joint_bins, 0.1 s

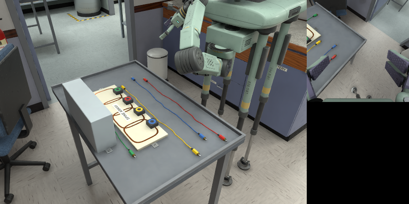R joints -14 110 26 136 70 96 -81, 344 -286 1091, 26 -65 -71, -85 -51 15, 120. Torso joints 545. Base. Camera 1210 605 1531, -53 -61 -59, -74 67 -2

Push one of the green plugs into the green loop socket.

128 128 128 128 128 128 128 255 128 134 133 128
